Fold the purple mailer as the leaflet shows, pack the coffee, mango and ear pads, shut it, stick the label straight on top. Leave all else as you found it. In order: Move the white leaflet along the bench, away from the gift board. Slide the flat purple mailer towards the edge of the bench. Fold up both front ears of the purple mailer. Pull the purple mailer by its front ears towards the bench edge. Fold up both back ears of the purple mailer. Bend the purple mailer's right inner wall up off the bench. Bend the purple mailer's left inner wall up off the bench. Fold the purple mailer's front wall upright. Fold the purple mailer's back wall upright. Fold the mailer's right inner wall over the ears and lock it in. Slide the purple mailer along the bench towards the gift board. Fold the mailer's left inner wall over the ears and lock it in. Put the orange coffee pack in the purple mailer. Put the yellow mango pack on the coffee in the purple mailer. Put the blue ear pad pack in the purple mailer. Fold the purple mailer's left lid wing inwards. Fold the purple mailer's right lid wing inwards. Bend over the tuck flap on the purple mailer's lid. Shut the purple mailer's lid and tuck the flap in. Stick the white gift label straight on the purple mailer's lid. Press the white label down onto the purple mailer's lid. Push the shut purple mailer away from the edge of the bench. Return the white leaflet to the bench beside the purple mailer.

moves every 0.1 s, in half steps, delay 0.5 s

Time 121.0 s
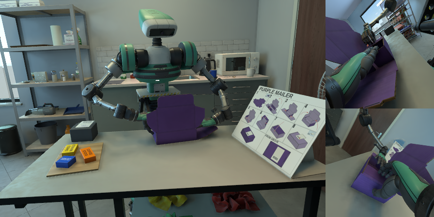C515 R490597520545589510587454519052t515514624i521581625m504581625r488579621l472582610e392553567 L540614532452588495584548525028t550394574i527356597m504346602r482355597l460376584e594560615

R501514496499500514500t500505500i500497500m500496500r500497500l500497500 Lt499503505
R499516496499500514500i500497500 Lt500504505l500505506
R499516498498500516500t500505499i500497500m500497500r500499500l500497500 Lt500503505l500506506
R499516498498500516500t500505499i500497500m500497500 Ll500506507
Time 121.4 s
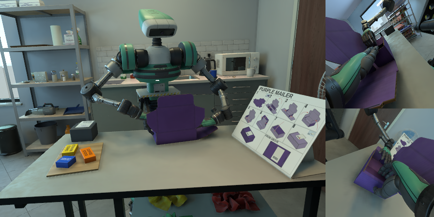C515 R489600520529595506593470520044t515520624i521579625m504579625r488576621l472578610e392551563 L540613532452588495584548525028t550395575i527356597m504346602r482355597l460375582e594560615

R499514496499500514500i500497500m500497500r500499500l500497500 L502534507t502504504l499506506
R499514498498500516500t500503500i500496500m500497500 L502534507t500503504l499507507
R499516496496500518500t501504500m500497500l500498500 L501532506t502504503l499506505
R499518496495500521500t501506499i500496499m500497500l500498500 Lt503503503l499506506
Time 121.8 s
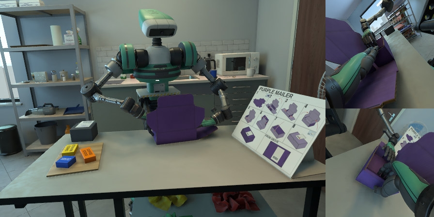C515 R489602520519598504596481521037t515524624i521575625m504575625r488573621l472574610e393551561 L540613532452588495584548525028t550395575i527356597m504346602r482355597l460375582e594560615

R499518496496500524500t501507499i500495499m500496500r500499500l500497500 Ll499505504
R499516496498500516500t500507498i500495499m500496499 Lt503502502l499505503
R499512496498500508500t500507498i500495499m500496499l500498500 Lt501501502l499504502
R495508495500500500500t500508498i499495500m500496500r500499500l500498500 Lt501501501l499503501
